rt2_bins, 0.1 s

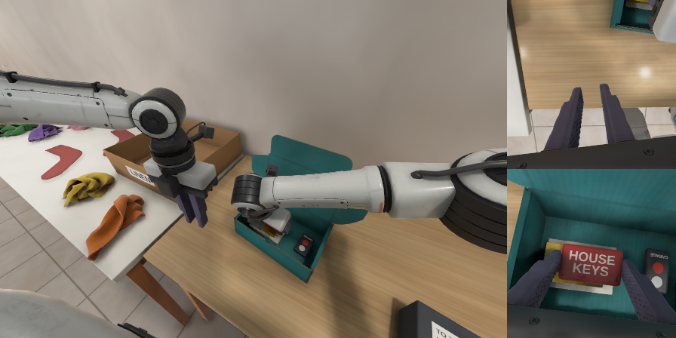R 474 85 51, 45 -12 -88, -27 -96 0, 85. L 337 249 162, 0 0 -100, 0 -100 0, 25. Base. Camera 151 31 510, 74 28 -61, 36 -93 0

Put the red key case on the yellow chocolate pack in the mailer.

0 128 128 127 128 128 128 56 128 128 128 128 128 128 206 128 128 128
